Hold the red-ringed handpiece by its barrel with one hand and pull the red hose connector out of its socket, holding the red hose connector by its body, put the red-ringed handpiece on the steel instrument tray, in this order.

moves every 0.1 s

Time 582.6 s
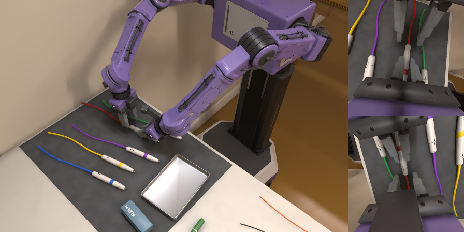C548 R461730451511599493445500416037e485649529 L471736444440571538554500584016e562640444

R508509495 L507497496
R512515492 L511495493
R514516491499500499500 L512494492
R513514492 L510495493
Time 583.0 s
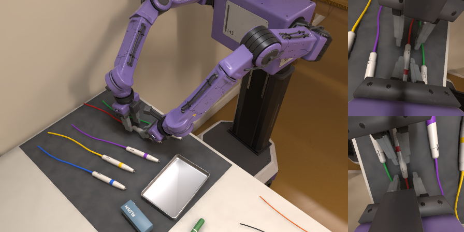C548 R464734449512599493445500416037e486651527 L474735443440571538554501584016e564638442

R510511494 L507497496
hold
hold
R500500500
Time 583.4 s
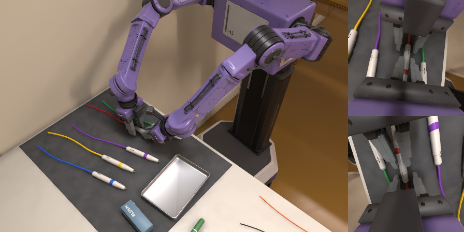C548 R467737447512599492445500416037e487653525 L476735442440571538554500584016e565637442

R500500500500500500464 L500499500
hold
hold
R500500500
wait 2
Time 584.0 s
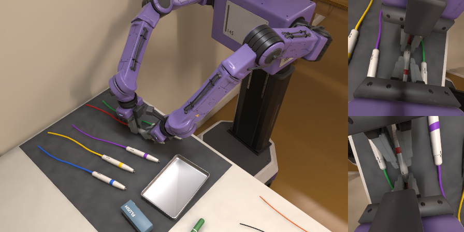C548 R467737447513599492446500416015e487653525 L476735441440571538554501584016e565637442

R498500501
R496500502
R492500505
R489500506
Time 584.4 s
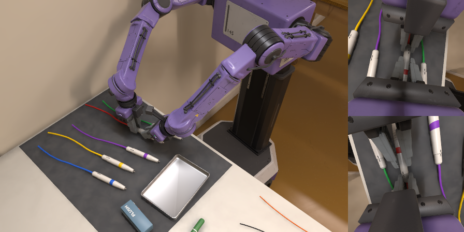C548 R467737448513599492446500416015e487653526 L476734442440571538554501584016e565637442

R487500508
R485500509
R486500508
R492500505
